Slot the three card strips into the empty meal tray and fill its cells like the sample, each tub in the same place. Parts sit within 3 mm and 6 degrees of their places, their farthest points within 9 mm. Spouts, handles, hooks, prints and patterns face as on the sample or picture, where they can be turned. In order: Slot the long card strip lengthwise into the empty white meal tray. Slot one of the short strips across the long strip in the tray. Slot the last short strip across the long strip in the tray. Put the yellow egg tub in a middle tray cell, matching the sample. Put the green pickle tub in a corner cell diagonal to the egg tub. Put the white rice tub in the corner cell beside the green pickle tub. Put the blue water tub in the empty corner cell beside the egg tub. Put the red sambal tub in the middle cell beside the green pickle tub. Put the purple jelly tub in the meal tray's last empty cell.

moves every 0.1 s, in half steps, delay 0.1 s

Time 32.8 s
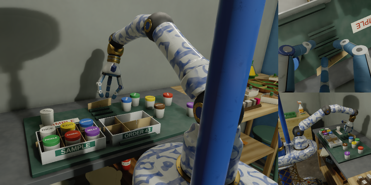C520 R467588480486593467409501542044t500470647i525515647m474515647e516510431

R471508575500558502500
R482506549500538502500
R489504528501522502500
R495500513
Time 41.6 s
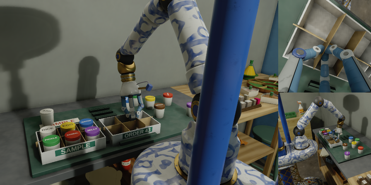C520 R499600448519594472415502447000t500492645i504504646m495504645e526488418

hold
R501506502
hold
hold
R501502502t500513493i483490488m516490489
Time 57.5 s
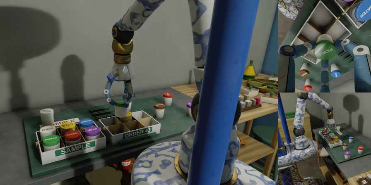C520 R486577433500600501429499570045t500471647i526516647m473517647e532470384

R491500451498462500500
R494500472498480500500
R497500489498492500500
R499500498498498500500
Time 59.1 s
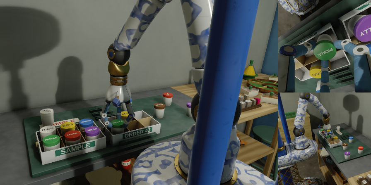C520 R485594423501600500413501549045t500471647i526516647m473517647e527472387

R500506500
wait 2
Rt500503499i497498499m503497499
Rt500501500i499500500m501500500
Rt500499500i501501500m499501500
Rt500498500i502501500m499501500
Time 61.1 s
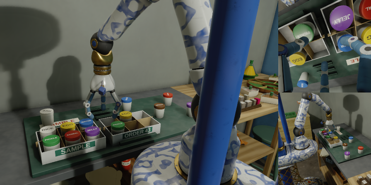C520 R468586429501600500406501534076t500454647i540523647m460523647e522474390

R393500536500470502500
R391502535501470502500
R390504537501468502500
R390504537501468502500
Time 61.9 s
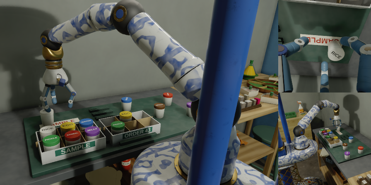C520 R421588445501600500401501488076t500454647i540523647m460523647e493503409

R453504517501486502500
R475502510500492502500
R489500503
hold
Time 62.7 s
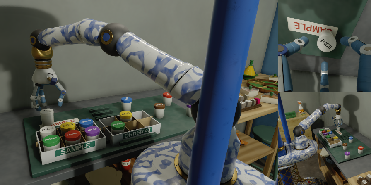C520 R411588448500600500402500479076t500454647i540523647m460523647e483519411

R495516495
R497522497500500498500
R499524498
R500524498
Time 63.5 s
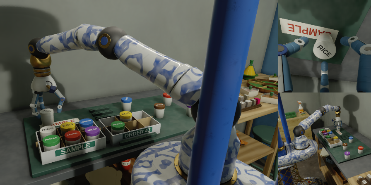C520 R410596447501600501402501478076t500454647i540523647m460523647e482521410

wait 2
R500498500t500505500i496497500m504497500
hold
Rt500505500i496497500m504498500
Rt500505500i495498500m505498500
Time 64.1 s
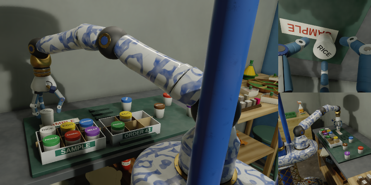C520 R410596447501600501402501478070t500457647i537521647m463521647e482521410

Rt500505500i495498500m505498500
Rt500505500i495498500m505497500
Rt500505500i495497500m505497500
Rt500505500i495497500m505497500
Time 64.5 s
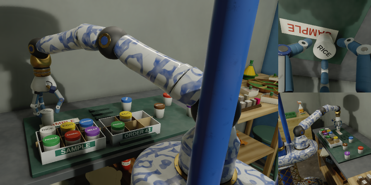C520 R410596447501600501402501478059t500463647i532519647m468519647e482521410

Rt500505500i495497500m505497500
Rt500505500i495497500m505497500
Rt500505500i495497500m505497500
Rt500502499i498498499m502499499
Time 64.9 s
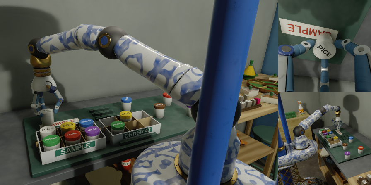C520 R410596447501600501402501478047t500468647i527516647m473516647e482521410

Rt500505498i494496497m506496497
hold
Ri494497498
hold
R500496500
R502480500t500504499
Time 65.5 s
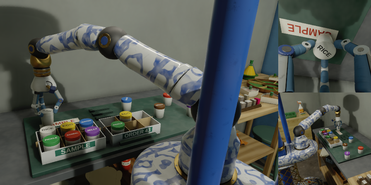C520 R410596447501600501402501478046t500469646i527515646m473515646e482521410

R506458499500504500500
R519436496500522500500
R538426495500542500500
R557438493500564500500
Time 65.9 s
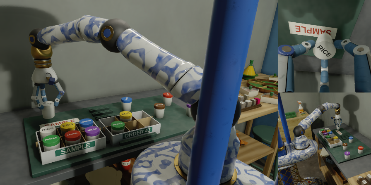C520 R413585446501600501401501490046t500469647i527515646m473515646e484516409

R572458491498580500500
R579480488498588500500
R581492489498590500500
R581498489498590500500
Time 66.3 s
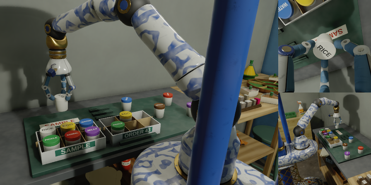C520 R429578444500600500413500549046t500469647i527515646m473515646e496497405

R581500489499592498500
R580498491499592498500
R580498491499590498500
R581500489500590498500
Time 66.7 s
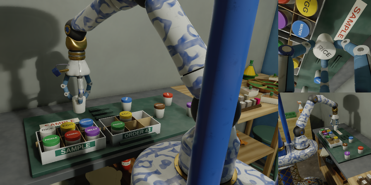C520 R448578442500600500466500594046t500469647i526515646m473515646e506485398

R579500488500590500500
R579500490500590500500
R578500492499586498500
R566500491499574498500
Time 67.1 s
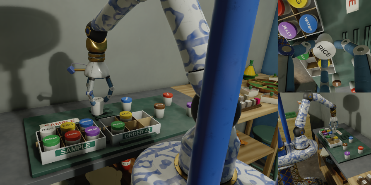C520 R465578440499600500534500594046t500469647i526515646m473515646e515477390

R553500492500562498500
R536500496500542498500
R519500498498522500500
R508500500
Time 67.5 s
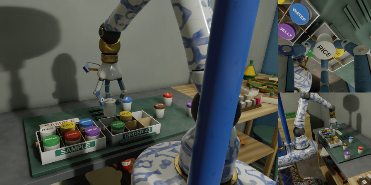C520 R476578439500600500569500573046t500469647i526515646m473515646e521473386

hold
R500500500500500498500
hold
hold
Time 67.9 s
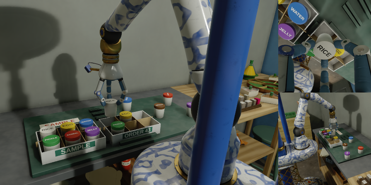C520 R476578439500600500570500571046t500469647i526515646m473515646e521473386

R502512499500498502500
R502524499
R502526500
R500526500
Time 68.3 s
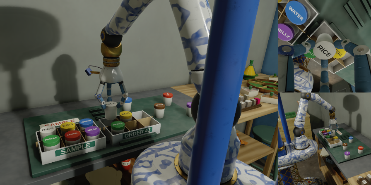C520 R477582438500600499570501572046t500469647i526515646m473515646e520474387

R500534500m505498499
R500542500
R500540500
R500532500
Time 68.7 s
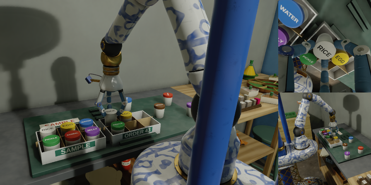C520 R477590439500600499570501572046t500469647i526516646m473516646e517476389

R500522500e485508503
R500516498
hold
hold
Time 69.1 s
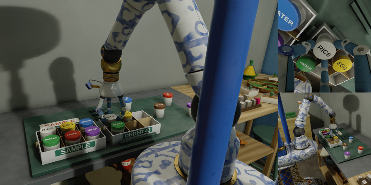C520 R476595438500600500570501572046t500469646i526516646m473516646e513478391

Ri496497499m504497499
Rt500501500i499499500m501499500
R500498500t500499500i501500500m499500500
Rt500498500i501501500m499501500
Rt500498500i502501500m498501500
Rt500497500i502501500m498501500
Ri502502500m497502500
Rt500498500i502501500
R502498500t500498500i502501500
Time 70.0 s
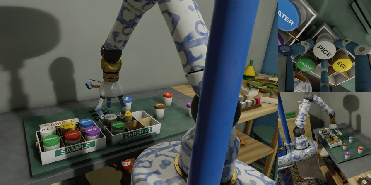C520 R476595438500600500570501572053t500465647i530517647m470518647e513478391

R502484500t500493500i507503500m494503500
R501468504500498500500t500490500i509505500m491505500
R504464519500496500500i508505500
R511468540500492500500t500495500
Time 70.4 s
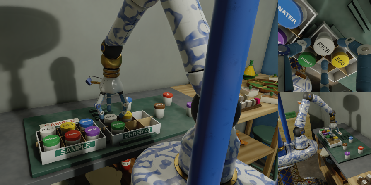C520 R477590439499600500569501573068t500457647i536521647m464521647e515477390

R516480570500486500500
R522494594500480500500
R525502609500476500500
R528502612502476500500
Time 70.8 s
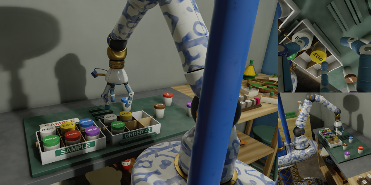C520 R481587456500600499559501581075t500454647i539523647m461523647e515479396

R528502612502476500500
R527504608502478500500
R522506594502480500500
R517506574502484499500
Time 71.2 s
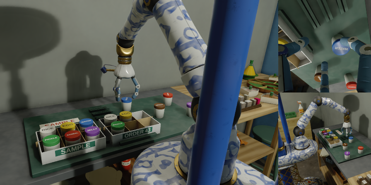C520 R487587480500600499544501590075t500454647i539523647m460523647e514488412

R513504548502490499500
R508502527502494500500
R503502511
hold
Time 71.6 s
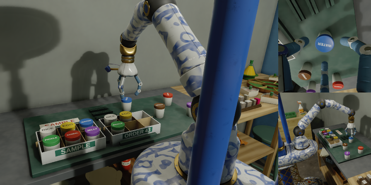C520 R489588490500600499537501593075t500454647i539523647m460523647e515494420

hold
hold
R500512498t500503500i498498500m502498500
R499526498500498498500t500505500i496497500m504497500
R498530500t500505500
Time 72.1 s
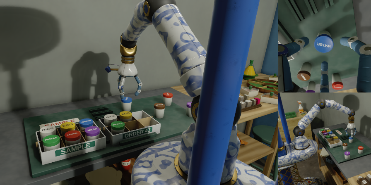C520 R489590490500600500537500593075t500455647i539523647m461523647e515495420

R500526500t500505500i495497500m505498500
R500516500t500505500i495498500m505498500
R500508500t500505500i495497500m505498500
Rt500505500i495497500m505497500
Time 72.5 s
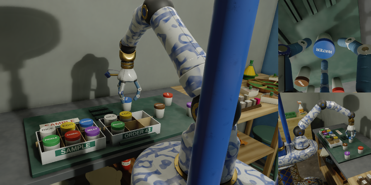C520 R489595490501600500536500593063t500461647i534520647m466520647e513497421

Rt500506500i495497500m505497500
Rt500506500i495497500m505497500
Rt500506500i495497500m505497500
Rt500506500i495497500m505497500
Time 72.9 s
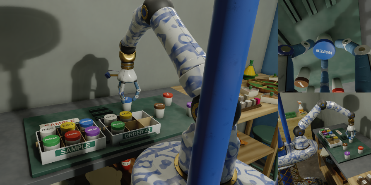C520 R489595490501600500536500593050t500468647i528516647m471517647e513497422

Rt500502499i498499499m502499499
Rt500504498i494497498m506496498
Rt500505498i493496497m507495497
Ri494496498
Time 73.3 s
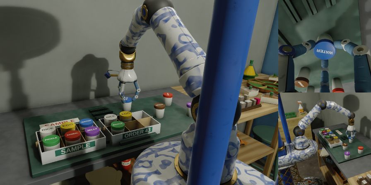C520 R489595490501600500536500593046t500470647i527515647m473516647e513497422

Rm506496498
R500496500
R500480500i494497498
R501458496500496500500
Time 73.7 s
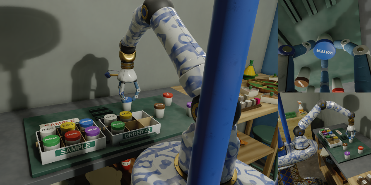C520 R489595490501600500536500593046t500470647i527515647m473516647e513497421

R505436487500478500500
R511426478500458500500
R517438465500438500500
R521458456500422500500
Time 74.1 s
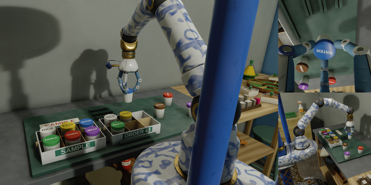C520 R491581486501600501514499599046t500470647i526515647m473516647e517490417

R522478452500414500500
R522494450500412500500
R522500450498410500500
R522498450498410500500
